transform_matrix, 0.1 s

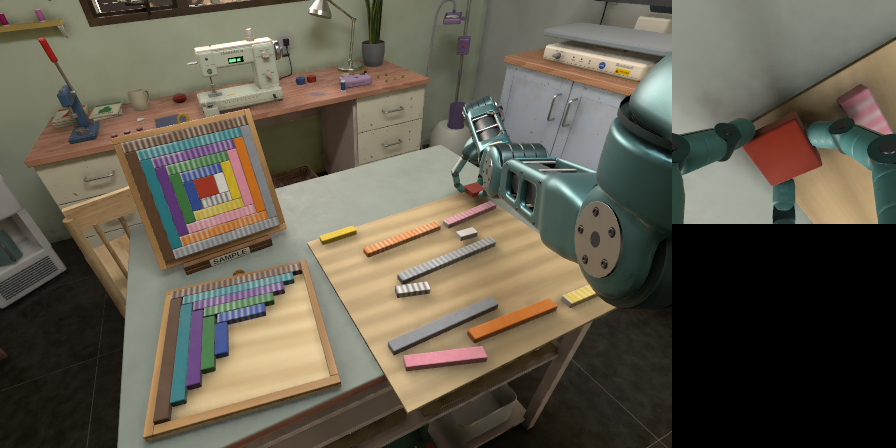R 505 -488 36, 0 0 -100, -20 98 0, 48, tips 0 -34 152, 25 14 152, -29 17 152. Base. Camera 73 330 583, 64 -48 -60, -64 -76 -7
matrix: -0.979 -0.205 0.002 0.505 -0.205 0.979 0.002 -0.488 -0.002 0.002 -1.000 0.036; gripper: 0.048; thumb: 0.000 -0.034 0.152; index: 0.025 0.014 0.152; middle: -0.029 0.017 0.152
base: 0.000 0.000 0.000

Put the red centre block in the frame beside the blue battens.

matrix: -0.977 -0.213 0.000 0.505 -0.213 0.977 -0.006 -0.476 0.001 -0.006 -1.000 0.052; gripper: 0.033; thumb: 0.000 -0.028 0.151; index: 0.022 0.013 0.151; middle: -0.023 0.011 0.150
